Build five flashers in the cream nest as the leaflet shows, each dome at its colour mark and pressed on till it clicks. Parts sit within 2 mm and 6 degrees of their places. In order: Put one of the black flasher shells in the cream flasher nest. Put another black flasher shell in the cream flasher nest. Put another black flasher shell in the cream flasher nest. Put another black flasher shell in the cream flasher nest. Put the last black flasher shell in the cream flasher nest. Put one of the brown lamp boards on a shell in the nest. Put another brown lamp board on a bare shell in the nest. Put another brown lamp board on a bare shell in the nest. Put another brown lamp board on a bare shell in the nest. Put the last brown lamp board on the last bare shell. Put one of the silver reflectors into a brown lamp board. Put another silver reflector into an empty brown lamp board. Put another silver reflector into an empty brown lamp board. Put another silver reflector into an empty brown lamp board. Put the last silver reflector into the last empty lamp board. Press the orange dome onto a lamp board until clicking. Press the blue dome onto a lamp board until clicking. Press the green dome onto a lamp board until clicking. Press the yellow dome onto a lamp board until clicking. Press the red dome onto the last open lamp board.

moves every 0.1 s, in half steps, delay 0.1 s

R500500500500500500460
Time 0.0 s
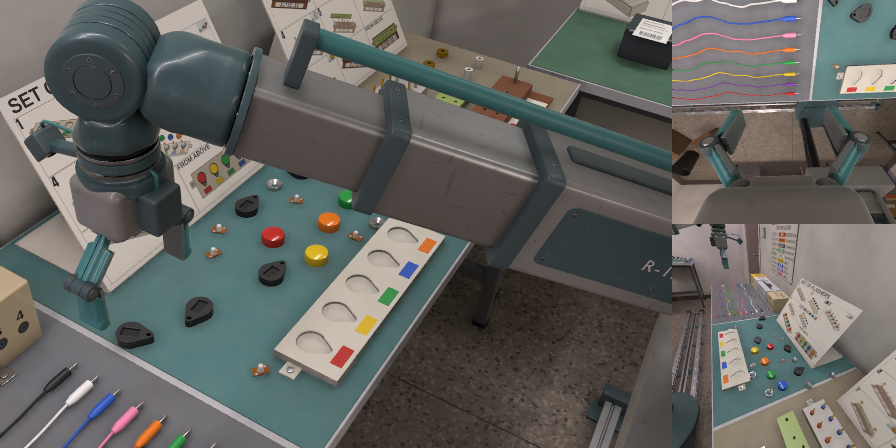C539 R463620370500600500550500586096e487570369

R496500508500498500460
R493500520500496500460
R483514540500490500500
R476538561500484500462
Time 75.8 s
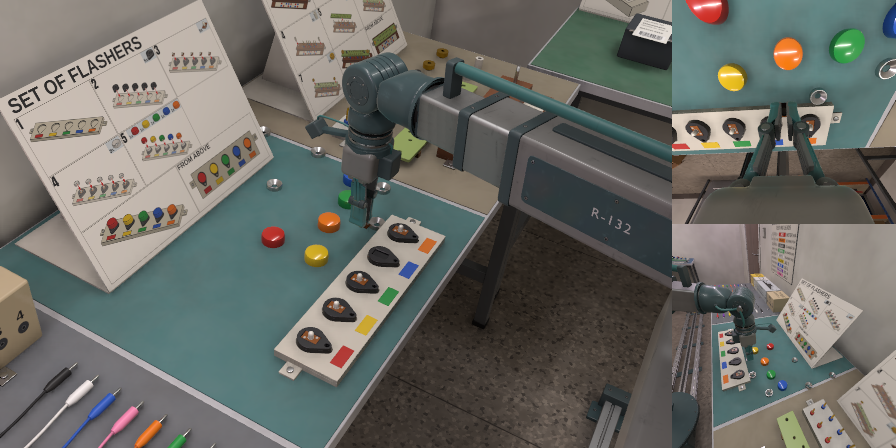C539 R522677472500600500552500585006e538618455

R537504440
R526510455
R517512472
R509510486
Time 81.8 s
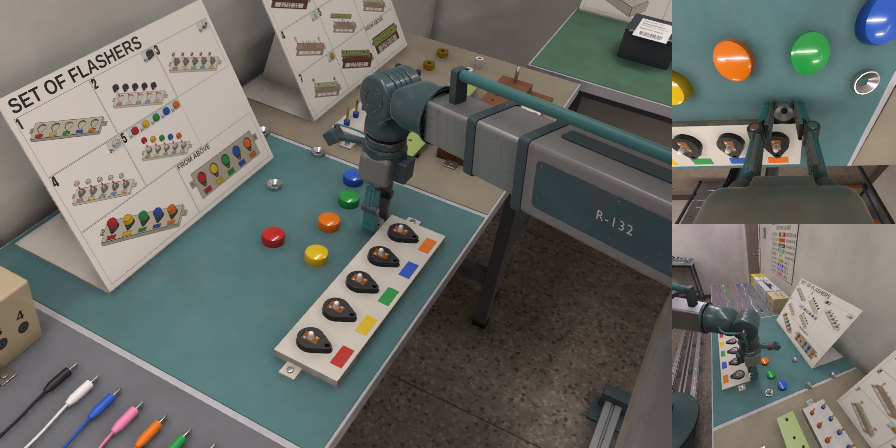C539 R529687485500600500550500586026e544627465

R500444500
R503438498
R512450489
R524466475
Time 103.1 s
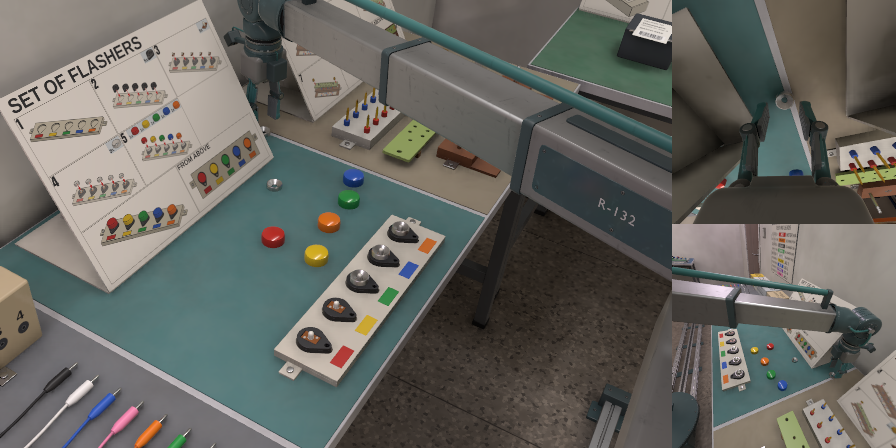C539 R478682550500600500571500570040e493623530

R500520500
R500528500
R500530500
R500522500
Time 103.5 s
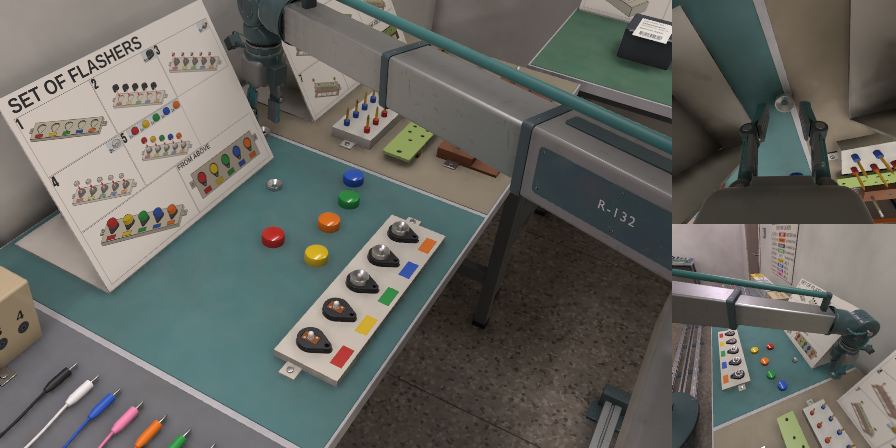C539 R478684550500600500571500570040e493625530

R500516500
hold
hold
hold
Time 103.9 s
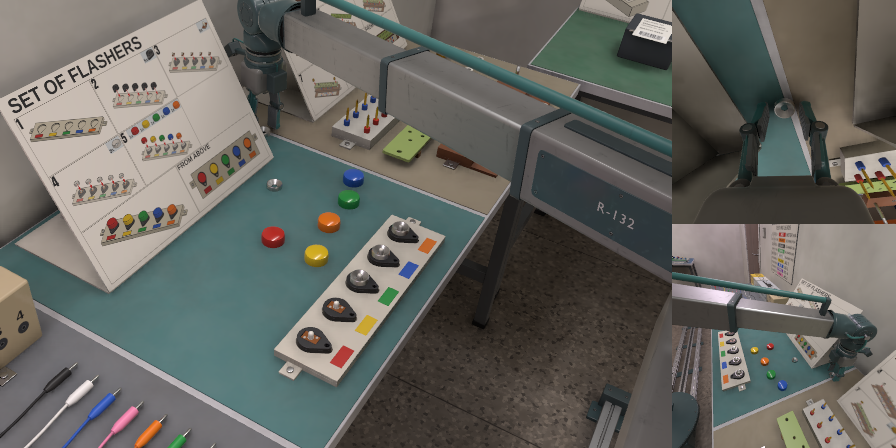C539 R478687550500600500571500570040e493628530

R500502500500500500476
hold
hold
hold
hold
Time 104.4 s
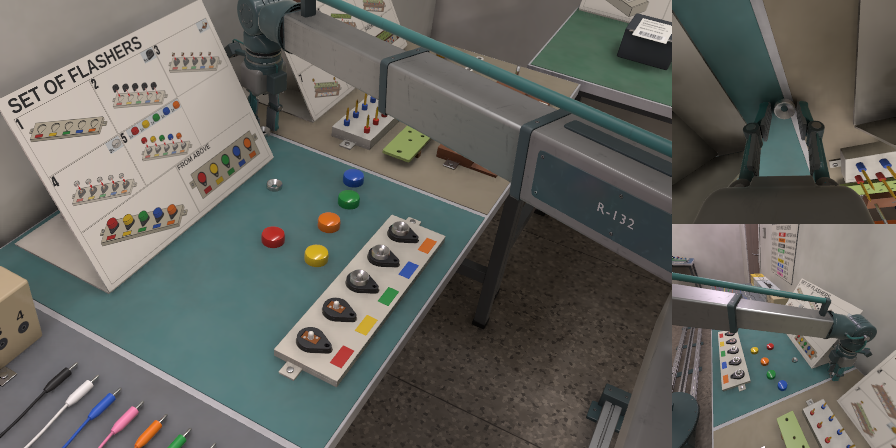C539 R478688550500600500571500570028e493628530

hold
hold
hold
hold
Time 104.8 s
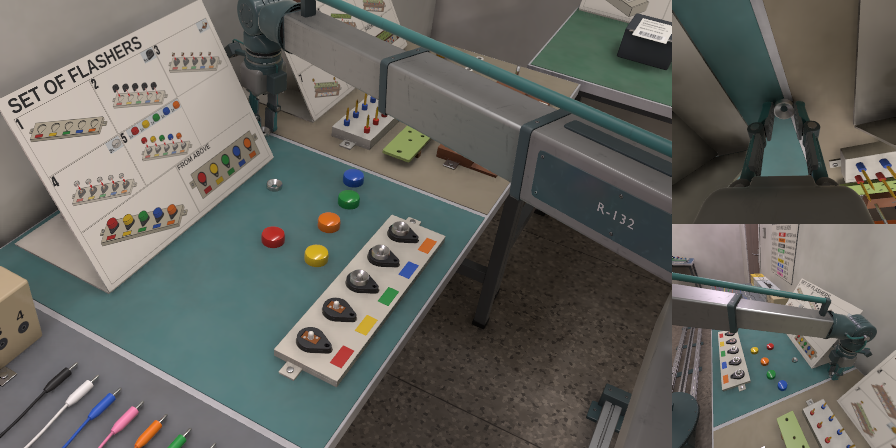C539 R478688550500600500571500570026e493628530

hold
R500480500
R503462498
R516442488
R536438471
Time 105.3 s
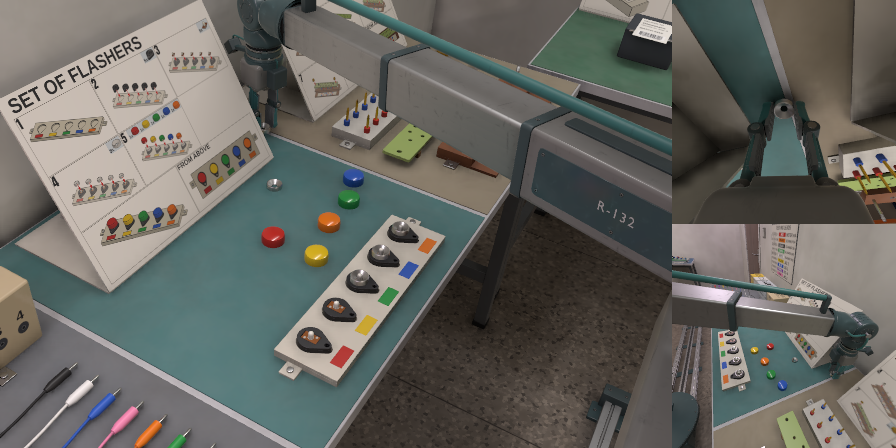C539 R478684550500600500571500570026e493626530

R563448447
R587466422
R602482403
R609492388
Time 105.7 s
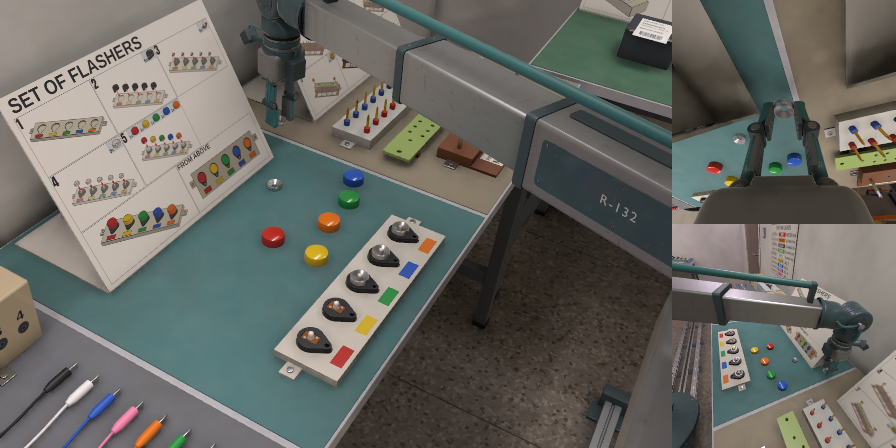C539 R488676541500600500571500570026e501619523

R606498378
R601500371
R591500364
R582500360
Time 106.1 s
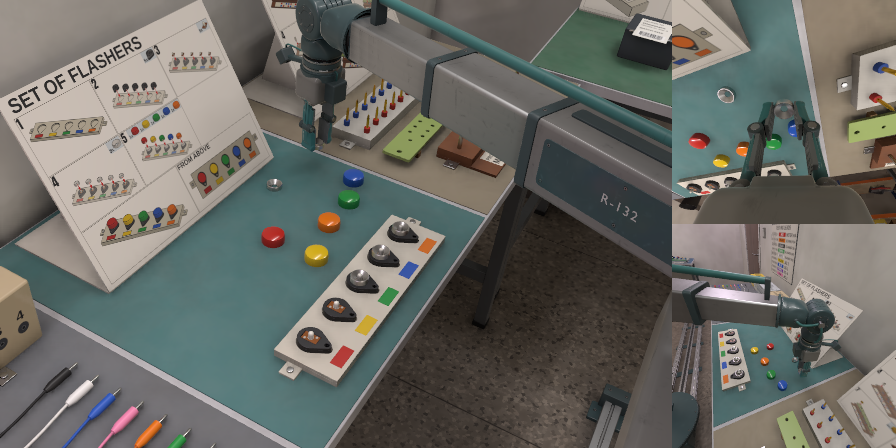C539 R505676521499600500571500570026e518618503

R572500353
R561500349
R549500345
R536500342
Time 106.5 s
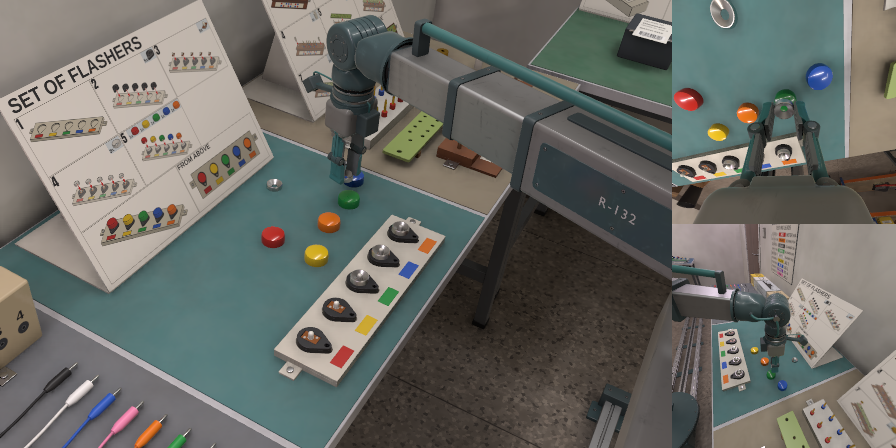C539 R517676497500600501571500570026e531617480

R524500339
R513500338
R499500336
R487500337
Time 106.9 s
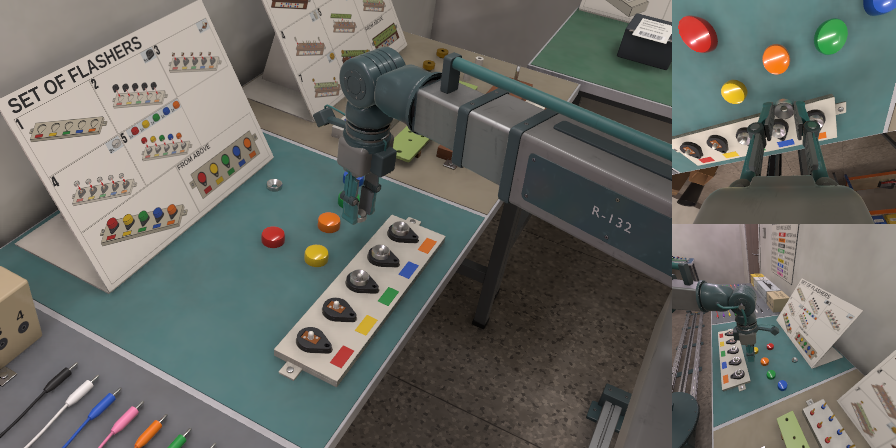C539 R521676471500600501571500570026e537617456

R476500338
R468500344
R467504362
R467506387
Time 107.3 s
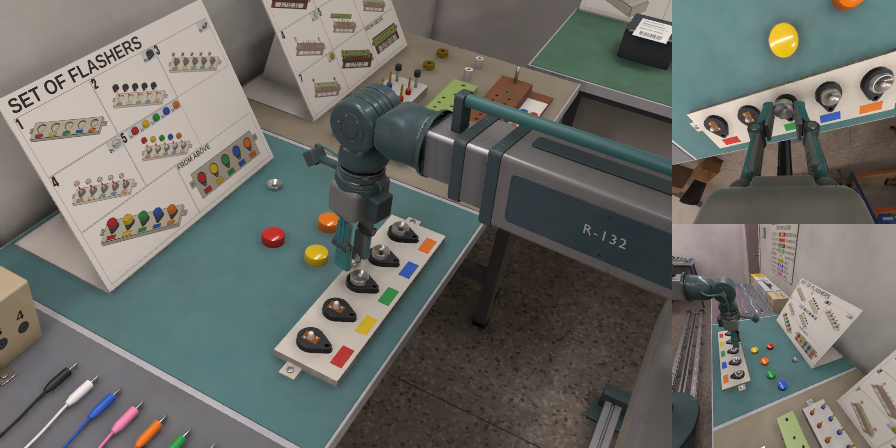C539 R517676445500600501571499570026e537617432

R474510422
R480512450
hold
R494506489
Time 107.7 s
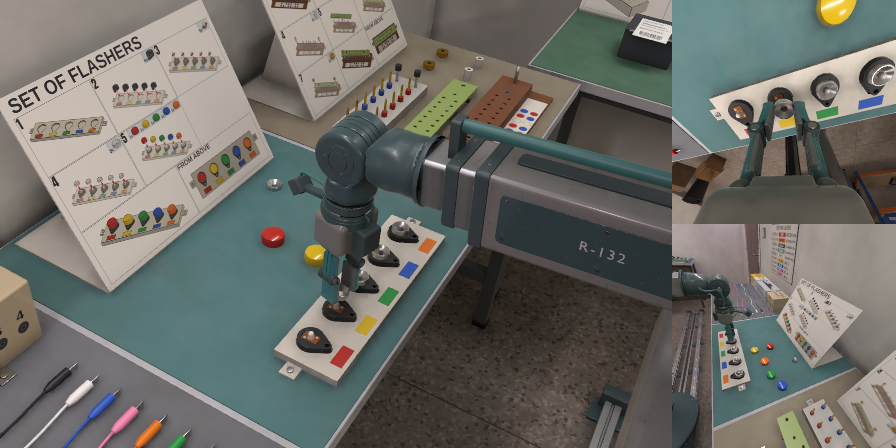C539 R513677432500600500571500570026e534618419

hold
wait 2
R500508500
R500516500
R500522500
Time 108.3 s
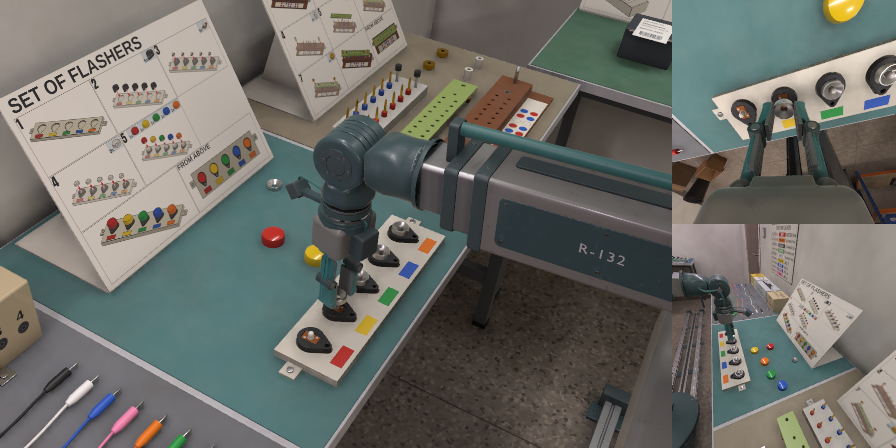C539 R512678431500600500571500570026e534619418

R500522500
R500518500
R500514500
hold
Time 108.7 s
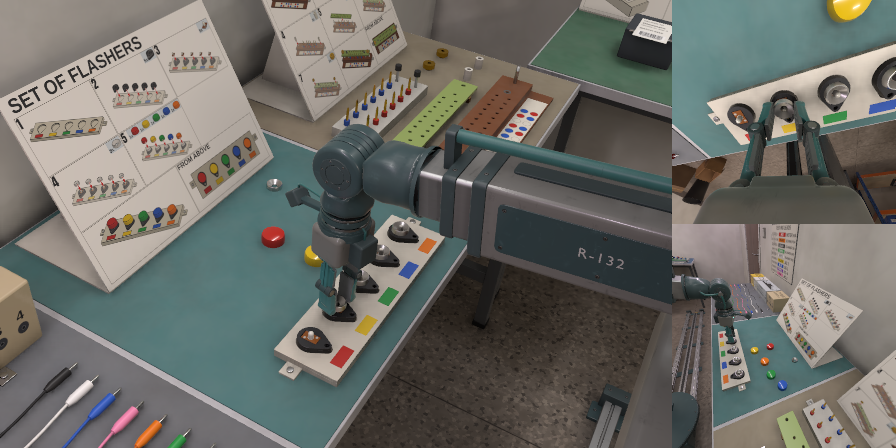C539 R512682431500600500571500570026e534621418

hold
hold
R500502500500500500514
hold
hold
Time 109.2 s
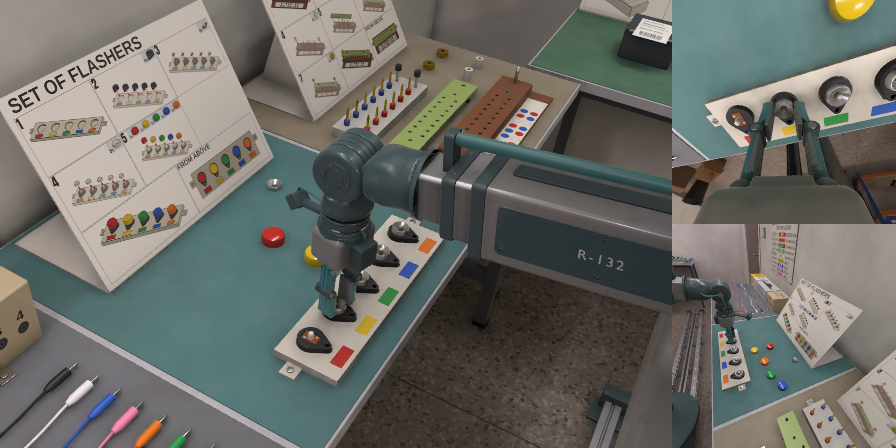C539 R512682431500600500571500570026e534622418

R500500500
hold
hold
hold
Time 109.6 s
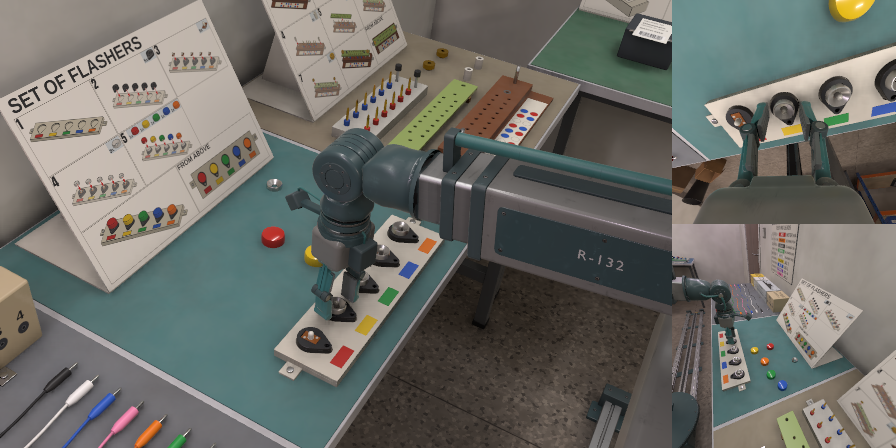C539 R512683431500600500571500570040e534622418

hold
R500486500
R500474503
R493468520500498500500
R485474544500496500500
R472484579500492500500
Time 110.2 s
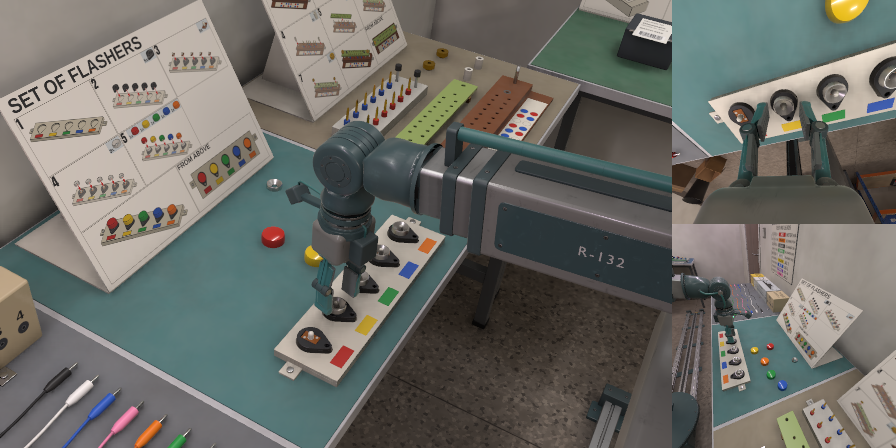C539 R512679432500600500571500570040e534620419

R462492609500490500500
R453498633500486500500
R448500647500486500500
R446500654502484499500
